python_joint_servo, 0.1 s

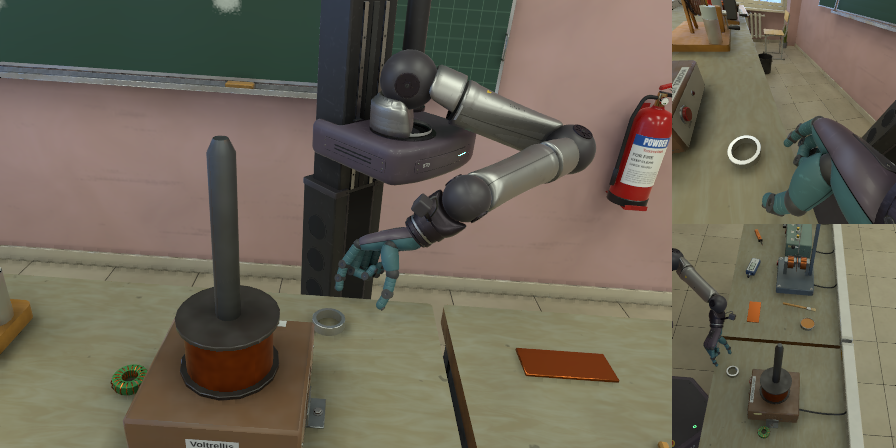R joints -37 108 -75 124 76 58 100, 242 -286 36, 10 -48 -87, -98 -20 0, 47, tips 15 4 124, 15 89 126, 6 44 74, -10 40 66, -22 39 60. Torso joints 764. Camera 737 -841 549, -63 62 -46, 68 73 6
arm.servo_j([-0.638, 1.877, -1.304, 2.160, 1.328, 1.005, 1.750])
arm.gripper.move(0.047)
arm.move_thumb(0.015, 0.004, 0.124)
arm.move_index(0.015, 0.089, 0.126)
arm.move_middle(0.006, 0.044, 0.074)
arm.move_ring(-0.010, 0.040, 0.066)
arm.move_little(-0.022, 0.039, 0.060)
torso.move(0.764)

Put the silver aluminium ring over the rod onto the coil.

arm.servo_j([-0.548, 1.856, -1.373, 2.146, 1.313, 1.002, 1.672])
arm.gripper.move(0.040)
arm.move_thumb(0.015, 0.008, 0.124)
arm.move_index(0.015, 0.086, 0.126)
arm.move_little(-0.021, 0.039, 0.059)
torso.move(0.765)
